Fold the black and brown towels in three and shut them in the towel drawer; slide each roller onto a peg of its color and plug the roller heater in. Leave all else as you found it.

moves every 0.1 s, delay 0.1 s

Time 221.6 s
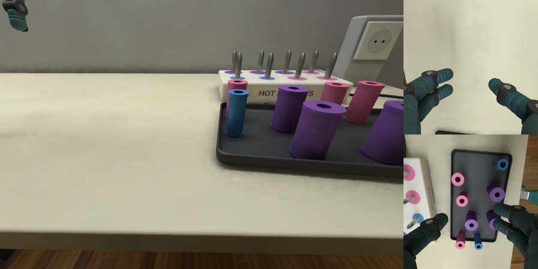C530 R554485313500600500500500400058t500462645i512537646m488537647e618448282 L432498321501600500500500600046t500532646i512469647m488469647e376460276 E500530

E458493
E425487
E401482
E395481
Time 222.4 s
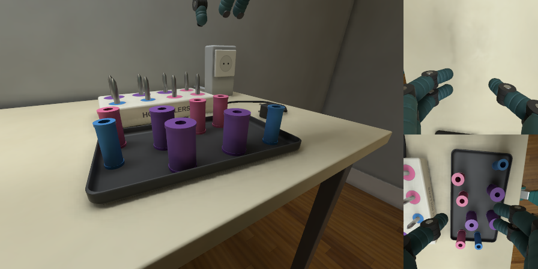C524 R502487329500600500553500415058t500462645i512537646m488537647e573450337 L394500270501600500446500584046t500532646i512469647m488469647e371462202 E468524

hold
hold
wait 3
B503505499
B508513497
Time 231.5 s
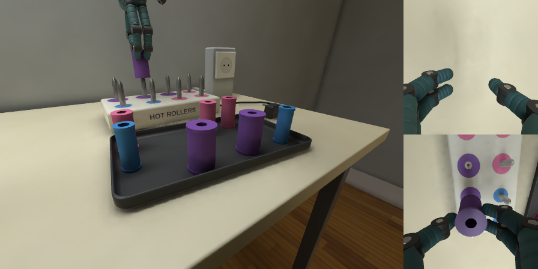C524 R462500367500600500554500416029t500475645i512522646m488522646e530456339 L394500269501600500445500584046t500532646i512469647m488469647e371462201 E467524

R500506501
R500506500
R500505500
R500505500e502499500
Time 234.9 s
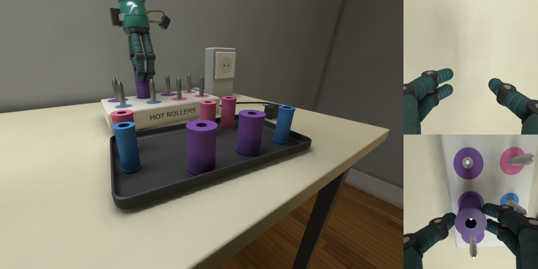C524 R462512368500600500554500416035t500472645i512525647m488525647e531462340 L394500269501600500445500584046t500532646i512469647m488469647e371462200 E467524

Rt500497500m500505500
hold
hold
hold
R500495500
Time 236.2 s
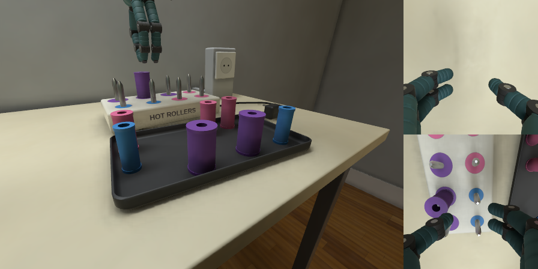C524 R471500351499600501554501416045t500469645i512530647m488530647e545457341 L394500269501600500445500584046t500532646i512469647m488469647e371462200 E467524

R521502462499499499500
R521502463
R522502463
R521501464t500499500m500501500
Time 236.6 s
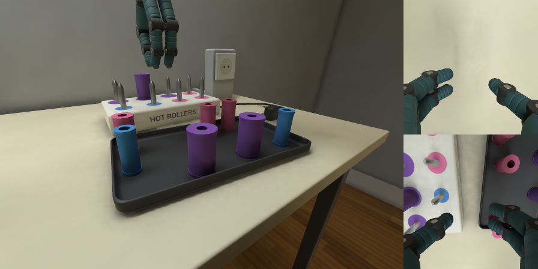C524 R481502335500600501554501416045t500468645i512531647m488530647e554457341 L394501269501600500445500584046t500532646i512469647m488469647e371462200 E467524

R521501463
R521501463e514494498
R521501464
R522501463t500499500i500501500m500501500
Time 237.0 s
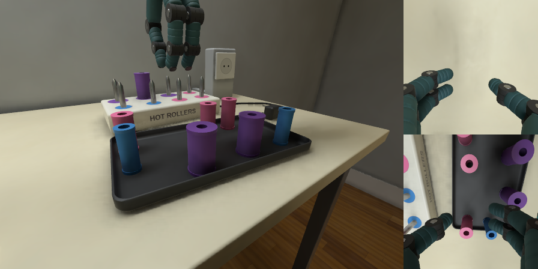C524 R490502319500600500554500416046t500468645i512531647m488531647e561455340 L394500269501600500445500584046t500532646i512469647m488469647e371462201 E467524

R521500463
R518508467
R514520474
R509526484
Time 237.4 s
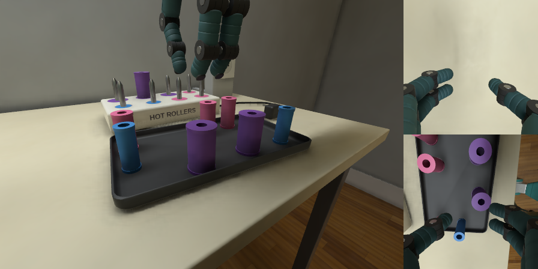C524 R498506305500600500554500416048t500467645i512532647m488532647e563455340 L394500269501600501445500584046t500532646i512469647m488469647e371462201 E467524

R505525493
R501517499
R500508500
hold
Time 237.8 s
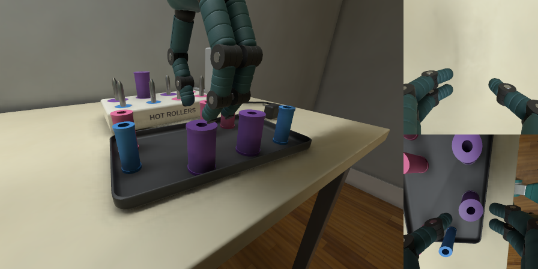C524 R499513303500600500554500416048t500467645i512532647m488532647e564459341 L394500269501600500445500584046t500532646i512469647m488469647e371462200 E467524

hold
hold
R500504501
R499509501
R499515501e501506501
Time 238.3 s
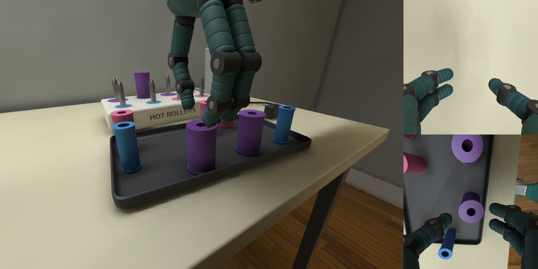C524 R499515303501600500554500416048t500467645i512532647m488532647e564461341 L394500269501600501445500584046t500532646i512469647m488469647e371462200 E467524

R499517501e501507501
R500515500500500501500e502506500
R500512500
hold
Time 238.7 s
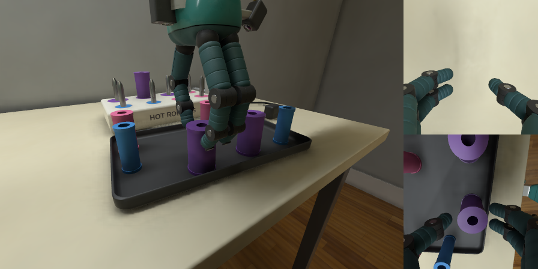C524 R499522303500600500554500416048t500467645i512532647m488532647e564463341 L394500269501600501445500584046t500532646i512469647m488469647e371462200 E467524

R500502500
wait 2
Rt500505500i500495500m500495500
hold
Rt500505500i500495500m500495500
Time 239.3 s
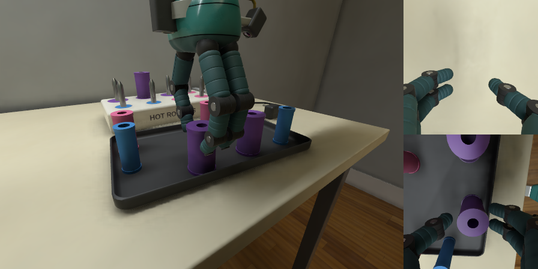C524 R499522303500600500554500416041t500470645i512529647m488529647e564464341 L394500269501600500445500584046t500532646i512469647m488469647e371462200 E467524

Rt500505500i500495500m500495500
Rt500505500i500495500m500495500
Rt500505500i500495500m500495500
Rt500502500i500495500m500495500
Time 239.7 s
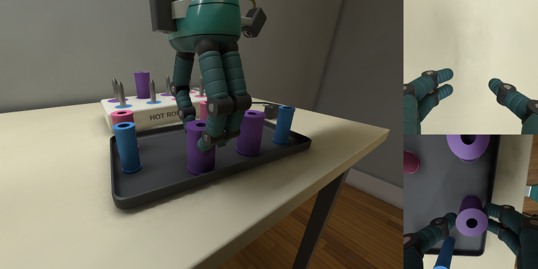C524 R499522303500600500554500416032t500475646i512523647m488524647e564464341 L394500269501600500445500584046t500532646i512469647m488469647e371462200 E467524

Ri500499499m500499499
Rt500505499i500497499m500497499
Rt500509497i500495498m500495498
hold
Ri500494498m500493498
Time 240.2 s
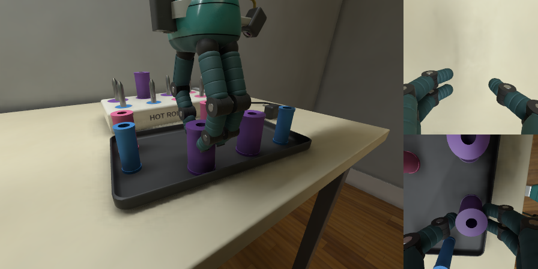C524 R499522303500600500554500416030t500476645i512523647m488524647e564464341 L394500269501600500445500584046t500532646i512469647m488469647e371462200 E467524

hold
hold
R500492500
R500482500
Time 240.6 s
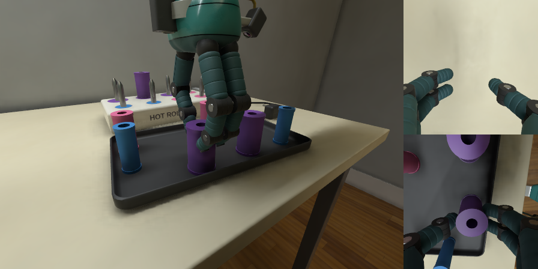C524 R499522303500600500554500416030t500476645i512523646m488523646e564463341 L394500269501600500445500584046t500532646i512469647m488469647e371462200 E467524

R500472500
R499465501
R498463502501501499500
R495465505
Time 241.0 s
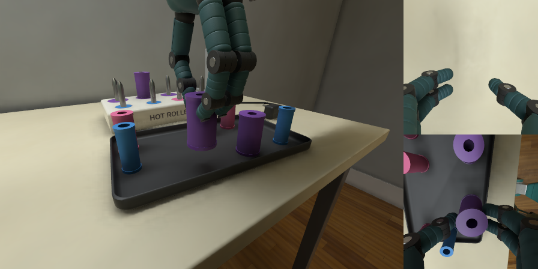C524 R499509303500600500554500416030t500476645i512523646m488523646e564456340 L394500269501600500445500584046t500532646i512469647m488469647e371462200 E467524

R487473513
R480482522
R476489526
R475491527e484497501
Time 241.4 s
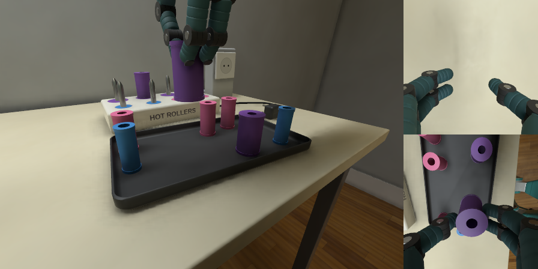C524 R493498310500600500554500416030t500476645i512523646m488523646e559453340 L394500269501600500445500584046t500532646i512469647m488469647e371462200 E467524

R475491527
R475490528
R475491528
R475492528
